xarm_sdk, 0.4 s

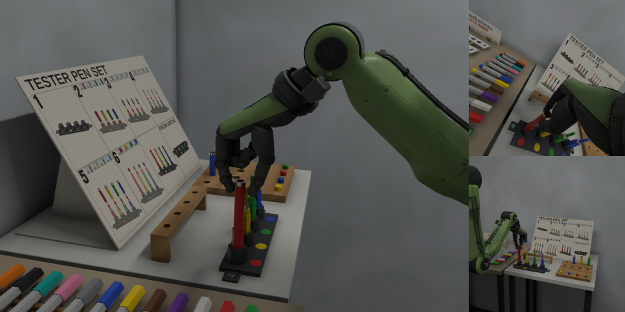R 443 -165 981, 3 0 -100, 100 -3 3, 9, tips 15 30 125, 17 62 126, 7 45 72, -10 41 64. Camera 269 366 1208, 31 -90 -31, -94 -34 3
arm.set_servo_cartesian([442.8, -164.6, 980.8, 178.3, 0.2, 88.1])
arm.set_gripper_position(80)
arm.move_thumb(15.3, 29.5, 124.8)
arm.move_index(16.7, 62.3, 126.1)
arm.move_middle(6.7, 44.7, 71.7)
arm.move_ring(-9.8, 41.2, 64.3)

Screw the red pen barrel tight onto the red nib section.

arm.set_servo_cartesian([442.8, -164.8, 980.8, 178.3, 0.2, 88.1])
arm.set_gripper_position(0)
arm.move_thumb(5.9, 38.7, 123.9)
arm.move_index(25.7, 53.7, 124.7)
arm.move_middle(6.7, 44.6, 71.2)
arm.move_ring(-9.8, 41.2, 64.4)
